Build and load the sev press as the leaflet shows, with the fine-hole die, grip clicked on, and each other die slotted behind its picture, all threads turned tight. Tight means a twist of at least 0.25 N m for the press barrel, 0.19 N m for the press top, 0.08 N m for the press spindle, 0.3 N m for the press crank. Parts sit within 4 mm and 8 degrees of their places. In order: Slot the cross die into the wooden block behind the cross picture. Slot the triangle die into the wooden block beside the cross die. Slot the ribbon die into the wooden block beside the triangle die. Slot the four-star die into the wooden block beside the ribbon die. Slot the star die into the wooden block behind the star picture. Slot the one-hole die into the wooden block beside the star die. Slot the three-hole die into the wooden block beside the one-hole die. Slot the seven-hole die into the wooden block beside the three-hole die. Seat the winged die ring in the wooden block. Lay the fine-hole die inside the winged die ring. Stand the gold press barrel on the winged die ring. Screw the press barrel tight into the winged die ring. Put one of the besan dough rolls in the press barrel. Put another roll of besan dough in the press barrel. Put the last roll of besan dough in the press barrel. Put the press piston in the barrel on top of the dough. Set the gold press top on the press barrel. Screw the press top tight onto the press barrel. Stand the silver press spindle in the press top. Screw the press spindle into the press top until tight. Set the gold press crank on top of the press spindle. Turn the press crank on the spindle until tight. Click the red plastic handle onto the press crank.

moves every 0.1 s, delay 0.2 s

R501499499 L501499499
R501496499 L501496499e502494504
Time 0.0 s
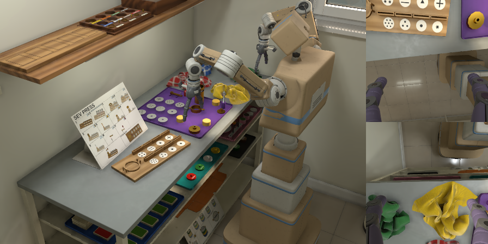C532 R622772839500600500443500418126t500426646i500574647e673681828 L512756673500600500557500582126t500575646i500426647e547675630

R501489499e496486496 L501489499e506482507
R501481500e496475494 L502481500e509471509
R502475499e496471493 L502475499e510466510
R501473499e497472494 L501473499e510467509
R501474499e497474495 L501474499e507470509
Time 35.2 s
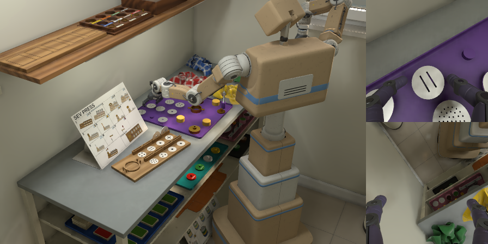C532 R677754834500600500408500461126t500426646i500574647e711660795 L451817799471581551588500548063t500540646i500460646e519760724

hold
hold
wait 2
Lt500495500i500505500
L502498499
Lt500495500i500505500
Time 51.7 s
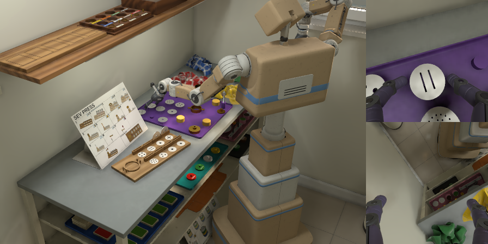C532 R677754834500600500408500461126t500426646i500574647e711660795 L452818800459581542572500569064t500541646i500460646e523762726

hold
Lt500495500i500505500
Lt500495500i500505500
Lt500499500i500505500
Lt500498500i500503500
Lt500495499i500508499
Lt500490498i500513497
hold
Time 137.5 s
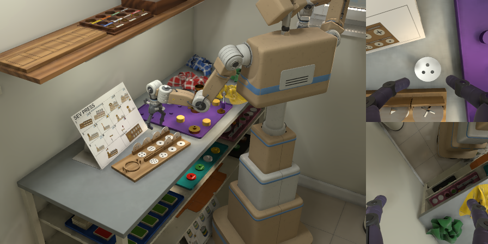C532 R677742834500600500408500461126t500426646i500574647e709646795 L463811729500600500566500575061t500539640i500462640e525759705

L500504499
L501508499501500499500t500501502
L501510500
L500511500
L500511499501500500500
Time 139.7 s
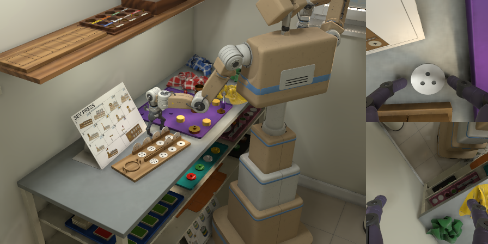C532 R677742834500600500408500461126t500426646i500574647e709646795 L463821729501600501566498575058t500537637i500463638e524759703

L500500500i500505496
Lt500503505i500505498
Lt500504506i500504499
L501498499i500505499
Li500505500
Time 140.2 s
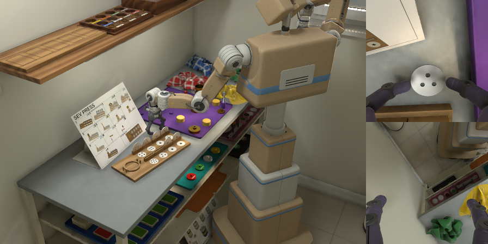C532 R677742834500600500408500461126t500426646i500574647e709646795 L462821729501600501566498575051t500538638i500470631e523759703

Li500505500
Li500505500
Li500505500
Li500505500
Li500505500
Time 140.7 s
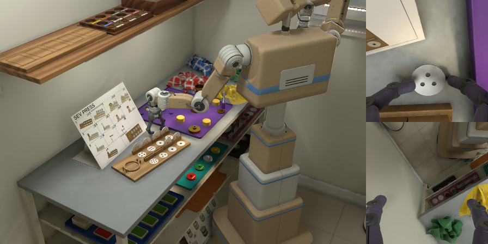C532 R677742834500600500408500461126t500426646i500574647e709646795 L462821729501600501566498575046t500540640i500478630e524759703

Li500505500
Li500505500
Li500505500
L501498499t500494496i500484500
L501495499t500490487
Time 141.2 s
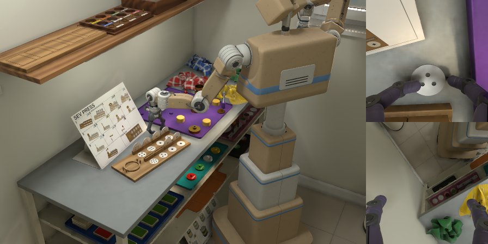C532 R677742834500600500408500461126t500426646i500574647e709646795 L462821729501600501566498575038t500540640i500486630e524759703

L500493500t500493490
L497494503
L494496506t500501500
L493498508499500500500
L493499508499500501500
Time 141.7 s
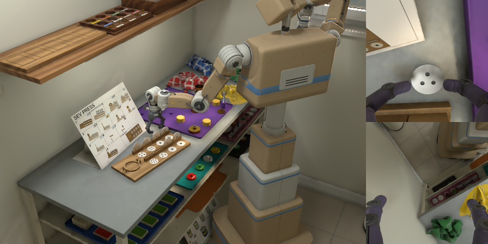C532 R677742834500600500408500461126t500426646i500574647e709646795 L461820730501600501566498575046t500531630i500469630e522758704

L495501504
L498502502
hold
hold
L502498498t500501501i500497503
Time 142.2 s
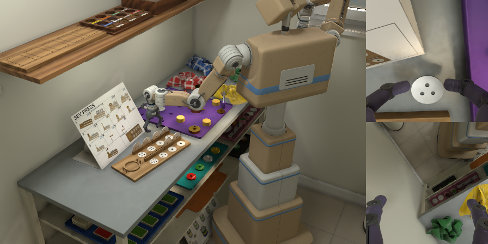C532 R677742834500600500408500461126t500426646i500574647e709646794 L459821733500600500566500575047t500532630i500468630e519756704

L504498496t500503503
L506499495
L507499494499500500500i500500501
L507499493
L507499493
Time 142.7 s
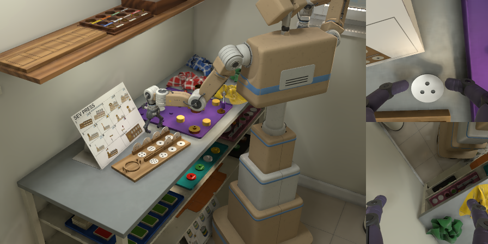C532 R677742834500600500408500461126t500426646i500574647e709646794 L460821732500600500566500575053t500535633i500465633e521757703

L506499495
L505499497
L503498498
hold
hold
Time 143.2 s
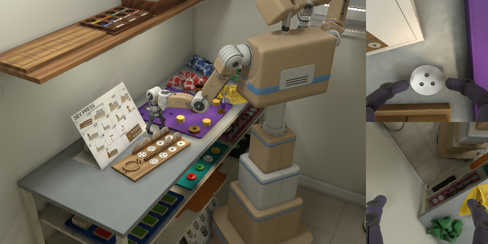C532 R677742834500600500408500461126t500426646i500574647e709646795 L463821730500600499566500575053t500535633i500466634e524759702

L500501498
L500503498
L501503499
L501503499
L501503499
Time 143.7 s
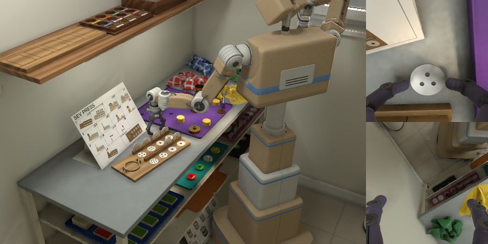C532 R677742834500600500408500461126t500426646i500574647e709646795 L463822729500600499566500575053t500535633i500466634e524759702

L500502499
hold
hold
Lt500499500
hold
L501500500
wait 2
L501501499
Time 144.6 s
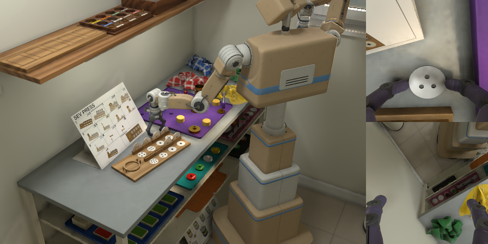C532 R677742834500600500408500461126t500426646i500574647e709646795 L463823729500600499566500575052t500534633i500466633e524759702

L501502499
Lt500501500
Lt500501501
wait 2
L501502499t500495498i500506498
hold
L500502499i500500499
Lt500500501i500503500
Lt500498501i500506500
hold
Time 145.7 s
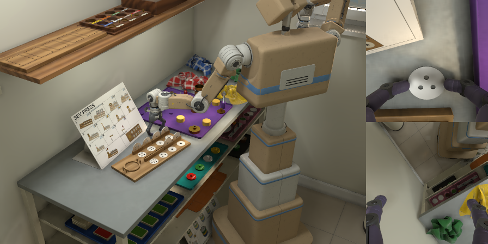C532 R677742834500600500408500461126t500426646i500574647e709646795 L463824730500600499566500575049t500533631i500468632e523759702

hold
L501502499t500497500
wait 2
L501501499
L501499499
L501497499
L501495499
L501492499
L501492499
L501494499
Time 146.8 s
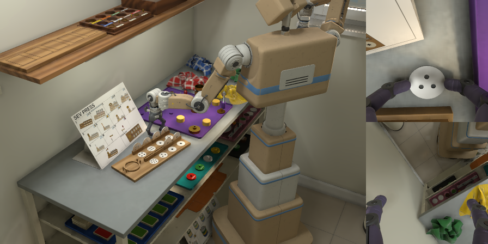C532 R677742834500600500408500461126t500426646i500574647e709646795 L463822730500600499566500575048t500533632i500469633e524759702

hold
hold
L500498499
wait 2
L501495499
L501491500
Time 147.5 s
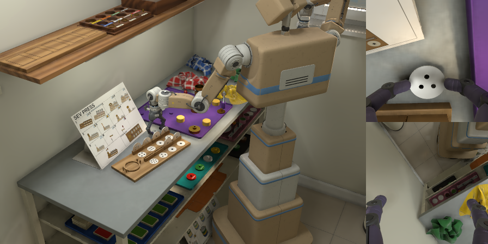C532 R677742834500600500408500461126t500426646i500574647e709646795 L463821729500600499566500575048t500533632i500469633e524759702

L502489503
L503489505
L505490509
L506491513
L508493517
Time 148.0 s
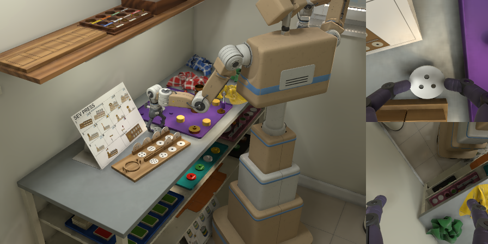C532 R677742834500600500408500461126t500426646i500574647e709646795 L464816732500600500566500575048t500533632i500469633e525759704

L509495520
L510497523
L510498523
L510499524
L510499524
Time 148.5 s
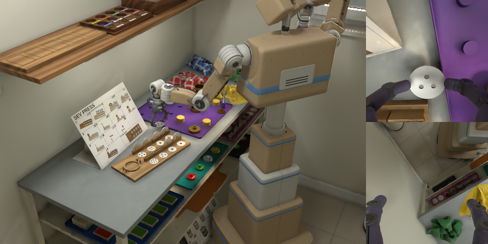C532 R677742834500600500408500461126t500426646i500574647e709646795 L468815742500600499566501575048t500533632i500469633e526758708

L511499525
L511499524
L511499524
L510499524
L510499524
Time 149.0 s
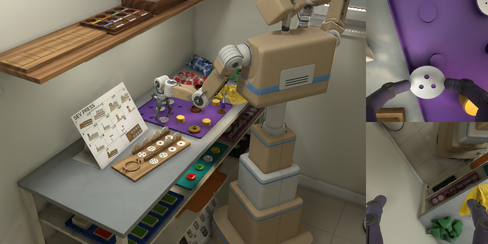C532 R677742834500600500408500461126t500426646i500574647e709646794 L474815757500600499566501575048t500533632i500469633e526757714

L510499524
L510498524
L510498523
L509499520
L508500517
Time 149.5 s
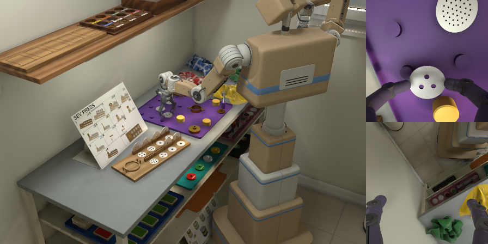C532 R677742834500600500408500461126t500426646i500574647e709646794 L478815769500600499566501575048t500533632i500469633e525753721

L507500514
L506500513
L506500512
L506500512
L504500509
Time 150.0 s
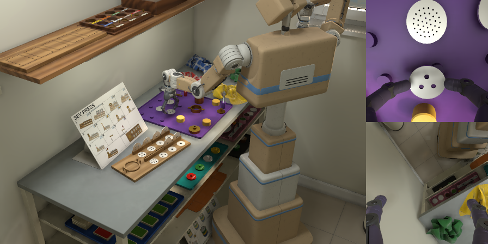C532 R677742834500600500408500461126t500426646i500574647e710646794 L482816779500600499566501575048t500533632i500469633e525750726

L503500507
L502499503
hold
hold
hold
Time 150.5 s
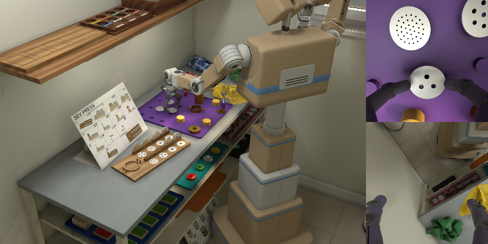C532 R677742834500600500408500461126t500426646i500574647e710646794 L484817783500600499566500575048t500533632i500469633e524748729

hold
Lt500496498i500504498
L501500498
L500502498
L500503498
L500503499
L501502499
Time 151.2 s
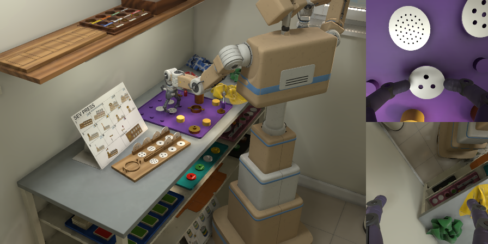C532 R677742834500600500408500461126t500426646i500574647e710646794 L484818782500600499566500575048t500532632i500468632e524748729

L500501498
hold
hold
L501498499
hold
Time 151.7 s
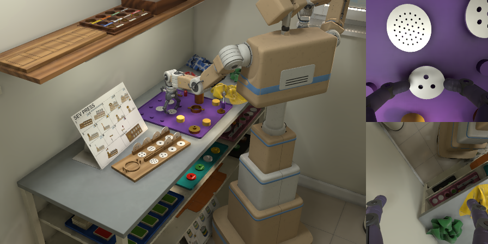C532 R677742834500600500408500461126t500426646i500574647e710646794 L484820782500600499566500575048t500532632i500468632e524748729

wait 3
L501498498
hold
hold
L500498498
hold
Lt500498499
Lt500499500i500501500
Lt500501502i500499502
Lt500502503i500498503
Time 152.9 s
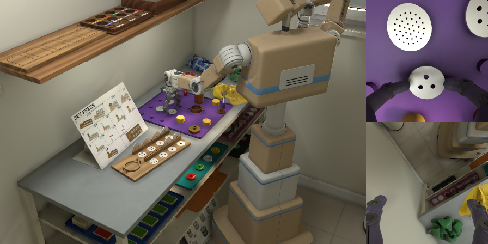C532 R677742834500600500408500461126t500426646i500574647e710646794 L484819782500600499566500575048t500532632i500468633e524748729

hold
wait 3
L501495499
L501492499
L501489499
L501486498t500501500i500499500
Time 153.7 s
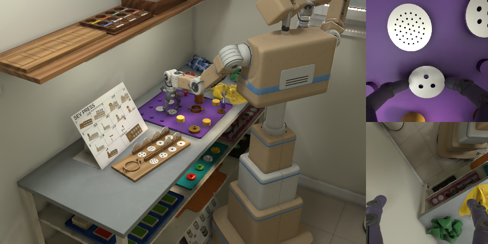C532 R677742834500600500408500461126t500426646i500574647e710646794 L484818782500600499566500575052t500534635i500466635e524748728

L501481498
L501480498t500501500
L500482499500500500500t500501500
L500486499
hold
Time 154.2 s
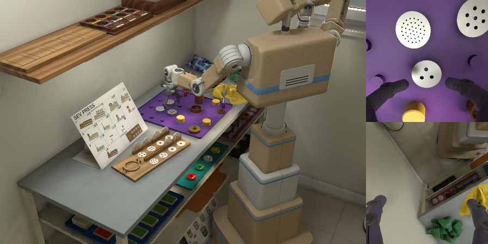C532 R677742834500600500408500461126t500426646i500574647e710646794 L484810782500600500566500575054t500535635i500465635e525749728

L501497499
hold
hold
hold
Lt500505504i500495504
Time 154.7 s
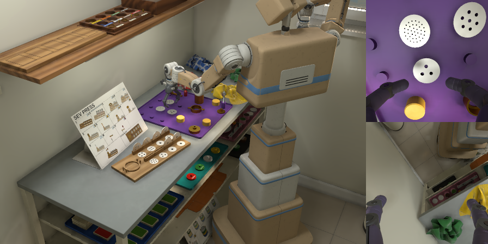C532 R677742834500600500408500461126t500426646i500574647e710646794 L484808782500600500566500575054t500536635i500465635e525749728

Lt500516510i500483510
Lt500527511i500471511
Lt500529507i500474508
Li500479502
Lt500511499
Li500495499
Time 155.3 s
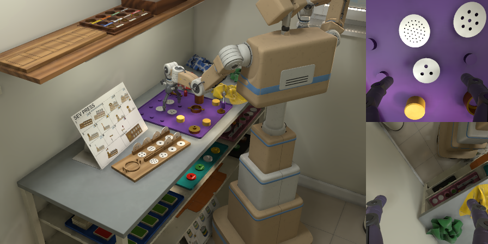C532 R677742834500600500408500461126t500426646i500574647e710646794 L484808782500600500566500575126t500571647i500428647e525749728

hold
L500498498501501501500t500495500i500506499
L501498498505503503500t500487500i500512500
L502498498509506505500t500488500i500511500
L502497496513509508500t500491500i500511500
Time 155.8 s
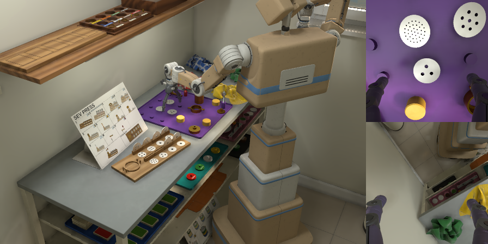C532 R677742834500600500408500461126t500426646i500574647e710646794 L484808782497600504568499573113t500565646i500435647e527751726

L502496495517511511500t500494500i500511500
L502496495519512514500t500495500i500511500e526521470
L502497496519512515500t500495500i500511500
L501499496518511515500t500494500i500511500
L501501496516510515500t500493500i500510500
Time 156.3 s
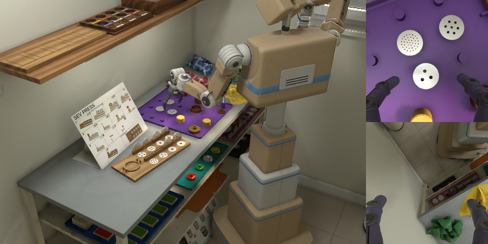C532 R677742834500600500408500461126t500426646i500574647e710646794 L484806781479591537582496556086t500555647i500452647e540762712

L501505497511508511500t500492500i500504500
L500509498506504506500t500492500i500504500
L500508499503501502500t500492500
Lt500499500i500509499
Lt500501500i500501500
